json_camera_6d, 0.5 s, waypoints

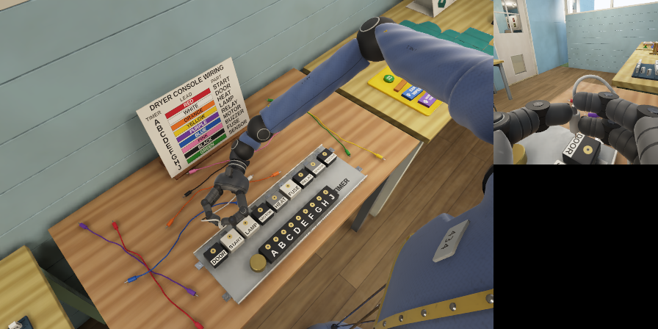R -82 176 964, -26 86 -44, -95 -15 27, 3, tips 0 -15 158, 15 6 160, -15 14 161. Base. Camera 1031, -2 -60 -80
{"arm": {"position": [-0.082, 0.176, 0.964], "rotation": [-0.161, -0.492, -0.856, -0.952, -0.151, 0.266], "gripper": 0.003, "thumb": [0.000, -0.015, 0.158], "index": [0.015, 0.006, 0.160], "middle": [-0.015, 0.014, 0.161]}, "base": [0.000, 0.000, 0.000]}

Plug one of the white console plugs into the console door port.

{"arm": {"position": [-0.121, 0.248, 0.991], "rotation": [-0.107, -0.555, -0.825, -0.955, -0.173, 0.241], "gripper": 0.000, "thumb": [0.000, -0.009, 0.155], "index": [0.015, 0.002, 0.158], "middle": [-0.015, 0.008, 0.158]}, "base": [0.000, 0.000, 0.000]}
